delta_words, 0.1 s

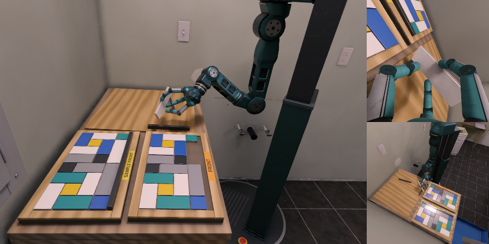R -52 433 922, -90 43 -4, -28 -51 81, 47, tips 0 -27 150, 30 17 152, -30 17 152. Base. Camera 565, 3 49 87, 100 -6 0

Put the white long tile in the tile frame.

R right 13 down 4 near 21 tipnear 8 cw 2 tipright 6 close 15t500500501i489494496m511494497 B500500500
